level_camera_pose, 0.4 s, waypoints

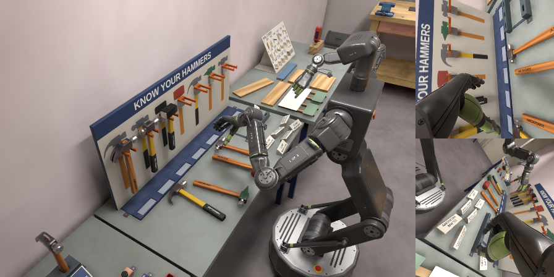R 515 986 1642, -29 94 18, -53 0 -85, 17, tips 15 25 124, 16 69 125, 6 44 75, -10 40 66, -21 39 60. L 51 939 1195, -60 78 -17, 22 -4 -98, 96, tips 15 12 123, 21 -106 124, 4 -106 125, -13 -107 122, -28 -105 102. Base. Camera 1186, -1 62 78, 100 2 0
R629747661471594518447500415017t500500500i500500500m500500500r500500500l500500500 L513735549440578483522496402096t500500500i500500500m500500500r500500500l500500500 B500500500

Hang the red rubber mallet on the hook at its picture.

R629747661471594519447500415017r500500499 L525742548463588470560498420096l500499499
